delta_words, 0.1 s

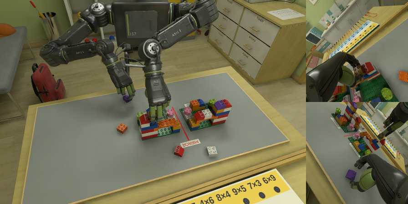R -118 616 662, 0 100 2, 66 1 -75, 48, tips 15 15 124, 24 78 126, 6 78 125, -10 40 66, -22 39 60. L 7 531 462, 1 100 -4, -26 4 97, 25, tips 15 -28 124, 24 -68 125, 6 -69 125, -10 -43 56, -22 -42 51. Base. Camera 673, 1 71 70, 100 -1 0

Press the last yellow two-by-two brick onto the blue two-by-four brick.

R right 0 open 1t500500500i500500500m500500500r500500500l500500500 L down 5 close 15t505462482i497520493m499519492r500500500l501501501 B500500500
